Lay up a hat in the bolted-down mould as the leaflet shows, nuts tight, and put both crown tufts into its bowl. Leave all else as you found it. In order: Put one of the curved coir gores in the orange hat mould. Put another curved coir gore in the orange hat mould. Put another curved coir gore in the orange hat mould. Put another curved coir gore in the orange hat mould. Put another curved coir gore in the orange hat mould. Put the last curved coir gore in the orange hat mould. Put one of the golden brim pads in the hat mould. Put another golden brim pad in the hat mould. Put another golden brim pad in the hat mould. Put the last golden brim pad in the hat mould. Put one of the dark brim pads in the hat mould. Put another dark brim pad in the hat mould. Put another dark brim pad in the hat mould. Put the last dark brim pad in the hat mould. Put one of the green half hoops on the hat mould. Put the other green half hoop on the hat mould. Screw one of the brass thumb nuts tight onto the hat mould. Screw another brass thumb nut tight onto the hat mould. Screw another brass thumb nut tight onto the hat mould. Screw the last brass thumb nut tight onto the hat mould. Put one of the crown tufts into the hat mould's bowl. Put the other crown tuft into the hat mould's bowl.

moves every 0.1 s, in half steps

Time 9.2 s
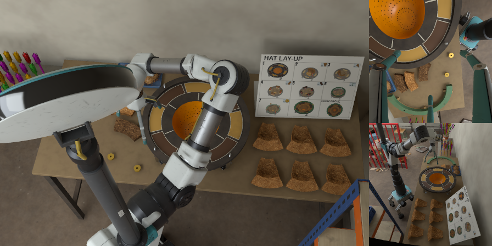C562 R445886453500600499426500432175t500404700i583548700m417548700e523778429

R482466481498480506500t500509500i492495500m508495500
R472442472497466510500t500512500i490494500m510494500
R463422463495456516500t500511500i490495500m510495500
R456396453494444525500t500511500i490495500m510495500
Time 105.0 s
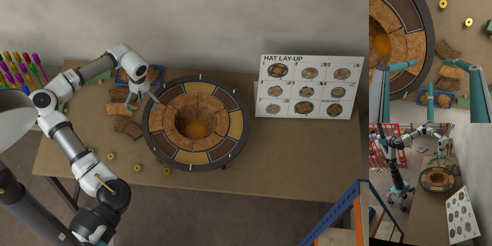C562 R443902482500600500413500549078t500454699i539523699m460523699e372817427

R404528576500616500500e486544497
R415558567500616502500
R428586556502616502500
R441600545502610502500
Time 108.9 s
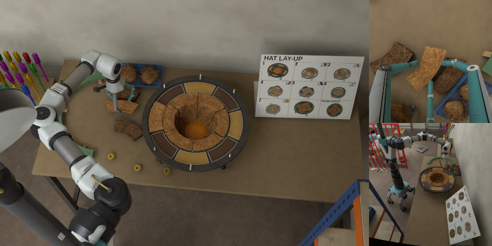C562 R416929500500600500507500600066t500460699i534520699m466520699e367837425

R565388507
R581374507500502500500
R591370507i497495500e555436538
R605380509
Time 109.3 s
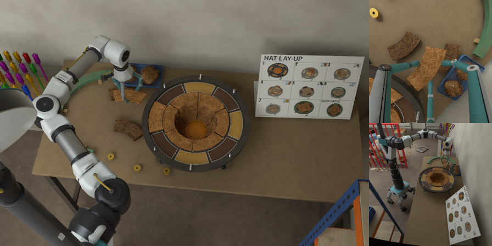C562 R428909502500600500507500600066t500461699i534520699m466519699e373827430

R619396510
R636424513500502500500
R648448516
R656476517e623494560
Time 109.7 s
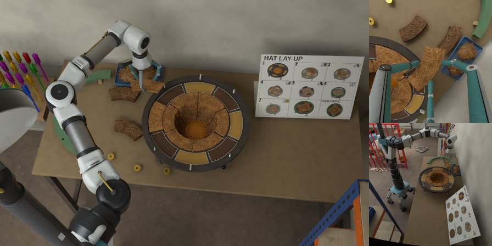C562 R450894505500600500508500600065t500461699i534519699m467519699e388819439

R660498517e633502557
R658516515e639514553
R656524515502502500500e642524545
R652530516e645530536
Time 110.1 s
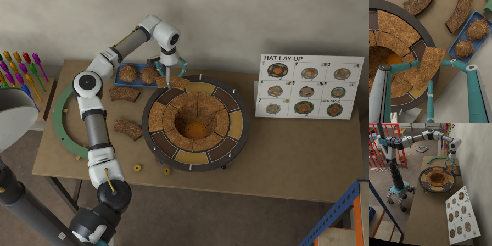C562 R477896509499600499509501600065t500461699i534519699m467519699e410820448

R644532514t500503500i496498499m501498499e645532526
R623526512e630532516
R599520506e611524509
R564512503e579522504
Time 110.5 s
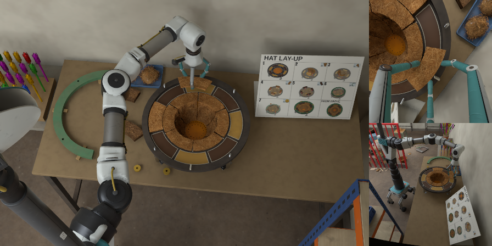C562 R499901512499600499509501600064t500461699i533519699m467518699e431824452

R538504501e554518502
R518500499502500498500e532512501
Re520510500
hold
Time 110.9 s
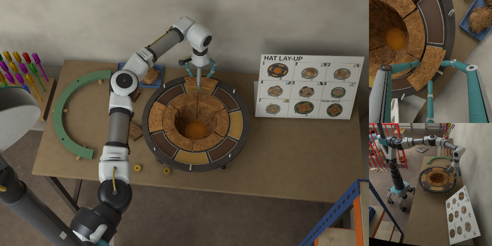C562 R504902512500600500509500600064t500461699i533519699m467518699e436825452

Rt500506499i496495499m502498500
hold
hold
R494510497500502500500t500504500m503498500
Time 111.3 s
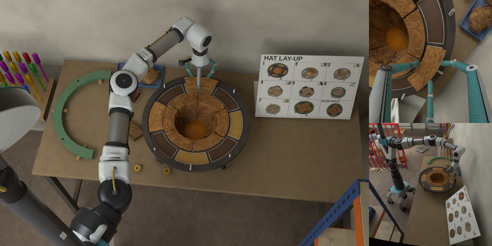C562 R504902512500600500509500600063t500462699i533519699m467518699e436825452

R490524497
R490530497
R494528495
R500524494
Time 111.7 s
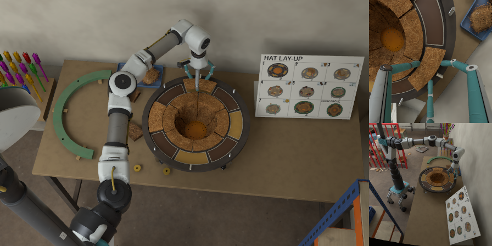C562 R503907512500600500510500599062t500462699i533518699m468518699e434827452

R500520494t500503500i497497500m501499500
Rt500501500i499499500
R500502496t500499500i501500501m499500500
R502498498t500499500i502501501m499501500
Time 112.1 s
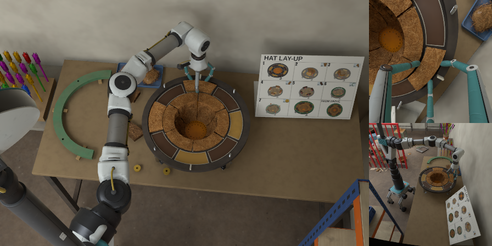C562 R502909512500600500510500599063t500461699i532519698m468518699e434828452

R500496498t500498500i503501501m498502500
Rt500498500i504502500m497502500
Rt500494500i507504500m493504500
R500496496i508505500m492506500
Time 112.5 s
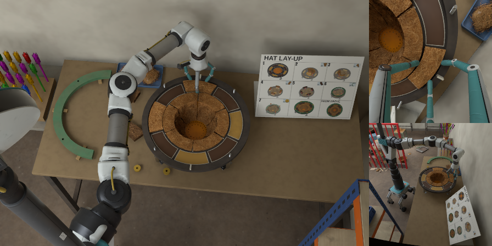C562 R502909512500600500510500599069t500458699i537520699m465518699e434828452

Ri506504501m491507501
Ri501501501
Rm499501500
hold
Ri498500500m502499500
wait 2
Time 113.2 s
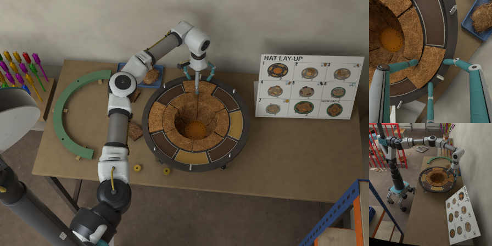C562 R502909512500600500510500599080t500454699i541524700m459524700e434828452

R502476494
R502450494
R502422494
R500410494e520466494
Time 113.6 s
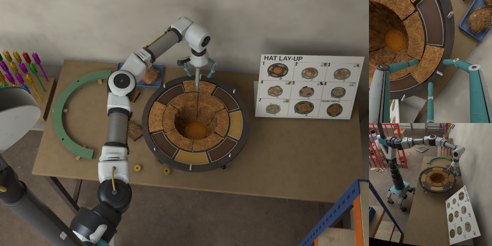C562 R503900512500600500510500599080t500454699i540524700m459524700e434826452

R500416496e524468496
R500434496e524472496
R500460496e522488498
hold
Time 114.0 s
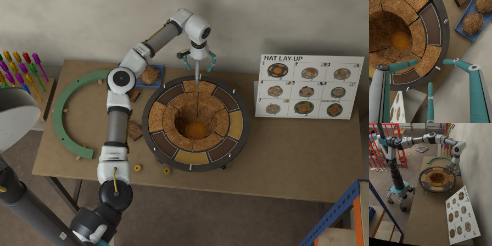C562 R503890512500600500510500599080t500454699i540524700m459524700e435819451

hold
hold
hold
B503500498
B513500492
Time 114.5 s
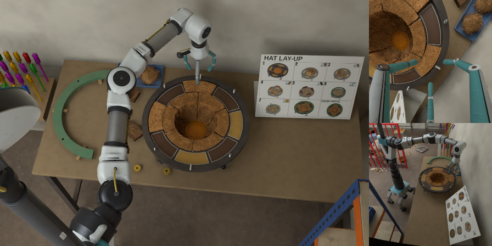C562 R503890512500600500511500599080t500454699i540524700m459524700e435819451

R500498496 B526499483
B539497474
B549496468
B557495463
